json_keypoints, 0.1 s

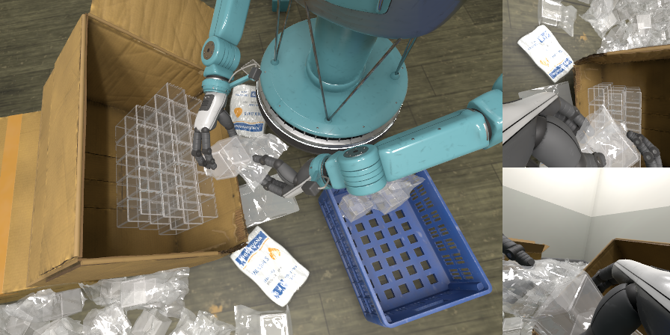R 447 -66 392, 37 57 -74, 92 -8 39, 71, tips 15 2 124, 21 88 126, 4 89 125. L 437 26 425, 3 -99 -16, -30 -16 94, 26, tips 17 -25 124, 21 -67 125, 4 -67 125. Camera 626 168 1030, -27 -24 -93, -57 82 -4
{"right": {"points": [403.6, -134.5, 480.1, 405.6, -62.6, 373.7, 489.3, -70.0, 409.6], "thumb": [14.7, 2.2, 124.2], "index": [21.2, 88.0, 125.8], "middle": [4.2, 89.1, 125.5]}, "left": {"points": [433.4, 144.6, 444.0, 430.1, 22.5, 446.3, 444.2, 30.1, 402.8], "thumb": [16.5, -25.4, 123.9], "index": [20.7, -66.8, 125.3], "middle": [4.0, -66.8, 125.2]}}

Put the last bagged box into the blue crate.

{"right": {"points": [403.6, -134.5, 479.7, 410.4, -63.2, 375.5, 484.1, -69.6, 406.8], "thumb": [15.6, 19.6, 124.0], "index": [20.6, 75.9, 125.6], "middle": [4.2, 83.1, 124.6]}, "left": {"points": [434.2, 144.2, 444.7, 433.3, 23.2, 440.4, 442.9, 28.3, 410.9], "thumb": [17.5, -51.6, 115.8], "index": [20.0, -47.7, 119.1], "middle": [4.9, -56.4, 122.0]}}
